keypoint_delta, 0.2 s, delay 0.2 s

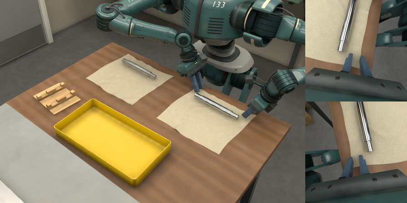R 185 832 1046, 32 90 -29, -67 0 -75, 18. L 350 831 901, -32 90 29, 66 0 75, 22. Base. Camera 1697, 0 65 76, 100 0 0

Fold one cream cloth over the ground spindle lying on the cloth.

R496509495489502491508502512 L496505494489500487510500511 B500500500
